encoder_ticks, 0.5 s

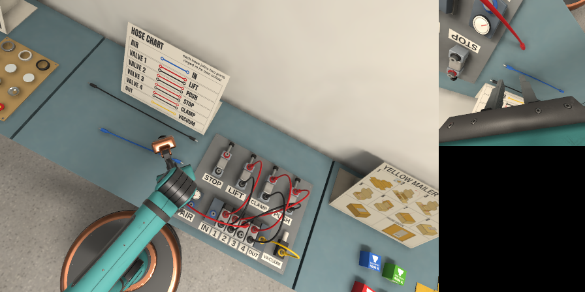R joints -6 -23 117 15 71 -63, 470 95 152, 24 27 -93, -90 43 -10, 33. Base. Camera 369 -26 961, 33 9 -94, 68 -72 17
1985,1784,3381,2219,2856,1331,33,0,0,2048

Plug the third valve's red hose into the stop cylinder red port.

1903,1765,3475,2212,2806,1150,33,0,0,2048
